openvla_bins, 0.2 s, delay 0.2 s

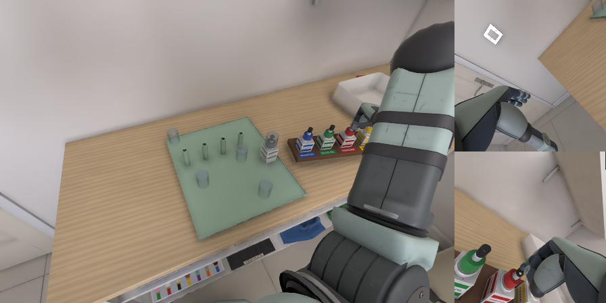R 427 -97 710, -2 35 94, 21 -91 35, 0, tips 17 37 67, 15 35 103, 5 36 63, -8 33 56. L -494 199 352, 0 66 75, 54 63 -56, 81, tips 13 10 103, 18 -89 104, 3 -89 105, -11 -90 102. Base. Head -33 48. Camera 600, 0 -66 -75

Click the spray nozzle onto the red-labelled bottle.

128 128 128 128 128 128 0 128 128 128 128 128 128 128 128 128 128 128 128 128 128 128 128 128 128 255 128 128 128 128 128 128 128 128 128 128 128 128 128 128 128 128 128
